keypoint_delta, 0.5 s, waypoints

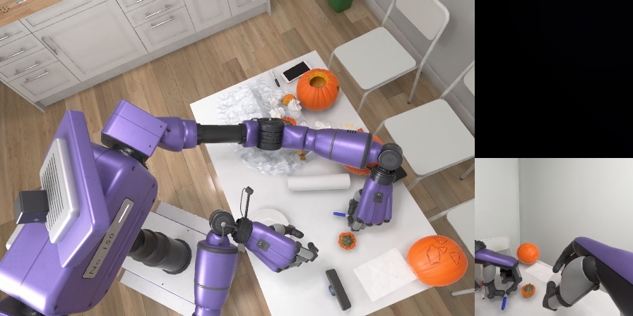R 38 1276 205, 60 78 17, 61 -31 -73, 14, tips 29 53 196, 30 111 198, 11 76 130, -18 70 115, -38 68 104. L 236 1464 329, -27 96 -4, 13 8 99, 0, tips 29 -65 195, 32 -93 198, 12 -77 116, -17 -73 104, -38 -71 94. Camera 1489, -16 91 40, 99 17 0

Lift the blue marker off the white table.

R500500500502498497497501503t500500500i500500500m500500500r500500500l501501500 L480449492499501495506500485t502487495i501512495m499499495r499498495l500499497
